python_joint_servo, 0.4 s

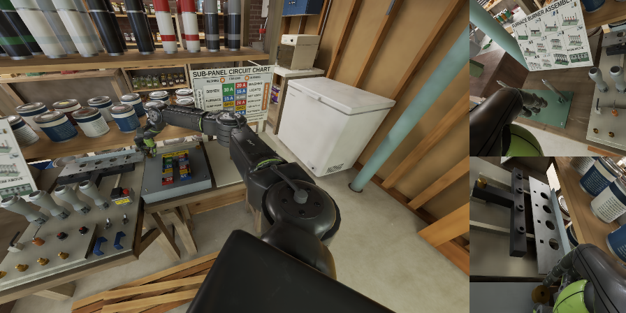R joints 84 46 -83 54 94 -53 -12, 663 -369 913, 0 3 -100, 96 29 0, 13, tips 15 28 124, 15 66 125, 6 45 70, -10 42 62, -22 41 56. L joints 102 30 -68 85 68 -96 49, 574 137 1146, 0 0 -100, -100 0 0, 96, tips 15 12 123, 21 -106 124, 4 -106 125, -13 -107 122, -28 -104 102. Torso joints 379. Base. Head -61 40. Camera 65 -76 1357, 37 -67 -64, -88 -48 0
right.servo_j([1.463, 0.810, -1.452, 0.939, 1.644, -0.923, -0.218])
right.gripper.move(0.013)
right.move_thumb(0.015, 0.028, 0.124)
right.move_index(0.015, 0.066, 0.125)
right.move_middle(0.006, 0.045, 0.070)
right.move_ring(-0.010, 0.042, 0.062)
right.move_little(-0.022, 0.041, 0.056)
left.servo_j([1.775, 0.528, -1.190, 1.481, 1.178, -1.673, 0.861])
left.gripper.move(0.096)
left.move_thumb(0.015, 0.012, 0.123)
left.move_index(0.021, -0.106, 0.124)
left.move_middle(0.004, -0.106, 0.125)
left.move_ring(-0.013, -0.107, 0.122)
left.move_little(-0.028, -0.104, 0.102)
torso.move(0.379)
base.move(0.000, 0.000, 0.000)
head.move(-1.066, 0.697)

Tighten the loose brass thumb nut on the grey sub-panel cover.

right.servo_j([1.463, 0.809, -1.452, 0.937, 1.644, -0.923, -0.218])
right.gripper.move(0.008)
right.move_thumb(0.000, 0.032, 0.124)
right.move_index(0.030, 0.063, 0.125)
right.move_middle(0.006, 0.045, 0.069)
left.servo_j([1.775, 0.527, -1.190, 1.480, 1.178, -1.673, 0.861])
